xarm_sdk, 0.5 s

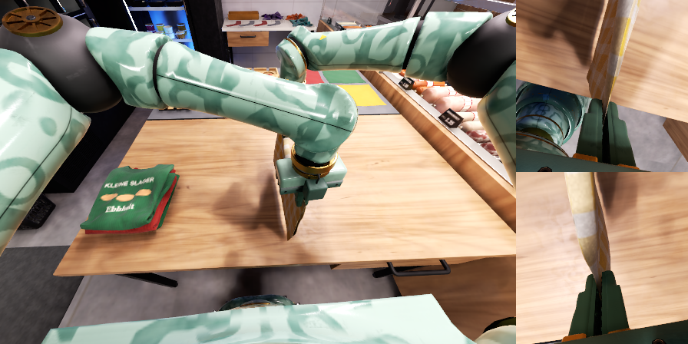R 596 -116 1014, 14 2 -99, -3 100 1, 3. L 329 -116 1013, -1 -7 -100, 5 -100 7, 3. Base. Head -4 52. Camera 147 -6 1352, 62 -4 -78, -7 -100 0
right.set_servo_cartesian([596.3, -116.2, 1014.1, 179.4, 8.2, -178.3])
right.set_gripper_position(23)
left.set_servo_cartesian([328.7, -115.9, 1013.1, 176.2, 0.9, 2.7])
left.set_gripper_position(20)
base.move(0.0, 0.0, 0.0)
head.move(-4.1, 51.6)

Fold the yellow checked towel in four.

right.set_servo_cartesian([583.7, -167.3, 1008.1, 179.9, 8.3, -180.9])
right.set_gripper_position(44)
left.set_servo_cartesian([316.2, -153.8, 1007.0, 173.8, 1.0, -0.1])
left.set_gripper_position(0)
base.move(0.0, 0.1, 0.0)
